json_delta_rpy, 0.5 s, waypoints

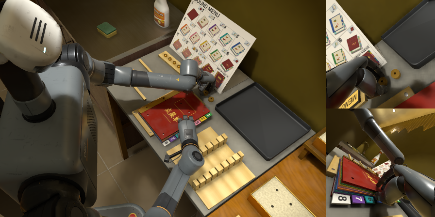R 424 261 42, 7 64 -77, 8 76 64, 12, tips 17 32 124, 25 61 125, 6 61 124, -14 61 121. L 573 461 16, -1 0 -100, -89 -45 1, 19, tips 16 -27 124, 25 -65 125, 6 -61 125, -13 -40 67. Base. Camera 261 -396 1042, 8 61 -79, 99 -13 -1

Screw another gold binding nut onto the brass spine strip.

{"right": {"position": {"x": -0.1, "y": 0.9, "z": -0.3}, "grip": 0.11, "thumb": {"thumb_x": 1.2, "thumb_y": 1.5, "thumb_z": 0.0}, "index": {"index_x": -0.2, "index_y": 0.6, "index_z": -0.1}, "middle": {"middle_x": 0.0, "middle_y": -0.7, "middle_z": 0.0}, "ring": {"ring_x": 0.4, "ring_y": -0.7, "ring_z": 0.0}}, "left": {"position": {"x": -11.2, "y": -2.1, "z": 24.8}, "grip": 0.01, "thumb": {"thumb_x": 2.2, "thumb_y": -18.1, "thumb_z": -4.2}, "index": {"index_x": -1.0, "index_y": 11.2, "index_z": -2.4}, "middle": {"middle_x": 0.0, "middle_y": 4.9, "middle_z": -2.5}, "ring": {"ring_x": -0.1, "ring_y": -0.1, "ring_z": -5.7}}}
